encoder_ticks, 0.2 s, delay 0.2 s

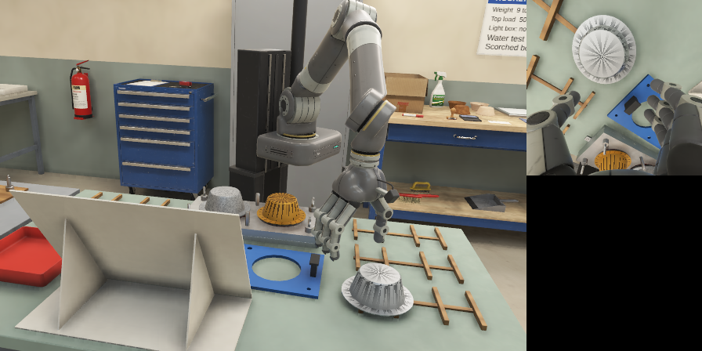R joints 28 41 -25 86 0 66 43, 492 -439 119, -1 0 -100, -48 -88 1, 119, tips 0 -72 176, 30 69 178, 0 70 178, -30 70 178. Torso joints 780. Base. Camera 824 -1255 549, -55 77 -32, 80 60 4
2370,2519,1767,3032,2052,2803,2534,119,0,-72,176,30,69,178,0,70,178,-30,70,178,780,0,0,2048

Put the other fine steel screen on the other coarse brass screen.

2365,2615,1779,2886,2053,2855,2563,119,0,-72,176,30,69,178,0,69,178,-30,70,178,780,0,0,2048
